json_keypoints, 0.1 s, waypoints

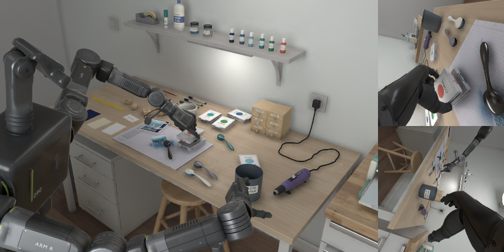R 692 119 164, 60 64 -48, -71 70 6, 92, tips 16 -6 124, 21 100 126, 4 101 125, -13 101 122, -28 99 105. L 385 639 60, 26 48 -84, -88 48 0, 48, tips 15 -4 125, 15 -88 126, 6 -45 63, -10 -43 56, -22 -42 51. Camera 708 -731 864, -21 85 -48, 97 23 0
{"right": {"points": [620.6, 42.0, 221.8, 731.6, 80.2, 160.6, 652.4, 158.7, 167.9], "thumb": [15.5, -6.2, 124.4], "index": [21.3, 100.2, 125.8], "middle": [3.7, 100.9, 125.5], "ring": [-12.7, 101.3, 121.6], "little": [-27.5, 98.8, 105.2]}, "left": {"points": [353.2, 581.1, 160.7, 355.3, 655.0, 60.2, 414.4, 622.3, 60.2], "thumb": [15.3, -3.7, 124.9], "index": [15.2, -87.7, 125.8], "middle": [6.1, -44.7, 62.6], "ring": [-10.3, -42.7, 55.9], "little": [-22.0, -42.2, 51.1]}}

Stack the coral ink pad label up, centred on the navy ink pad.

{"right": {"points": [619.5, 43.5, 222.4, 730.7, 79.9, 160.5, 652.8, 159.6, 168.1], "thumb": [15.5, -6.0, 124.4], "middle": [3.7, 100.7, 125.5], "ring": [-12.8, 102.5, 121.5], "little": [-27.7, 100.8, 104.0]}, "left": {"points": [353.4, 580.7, 161.2, 361.8, 651.0, 60.7, 408.0, 625.4, 60.6], "thumb": [16.9, -23.7, 124.8], "index": [16.3, -68.6, 125.0], "ring": [-10.4, -43.0, 55.6], "little": [-21.3, -41.2, 50.9]}}
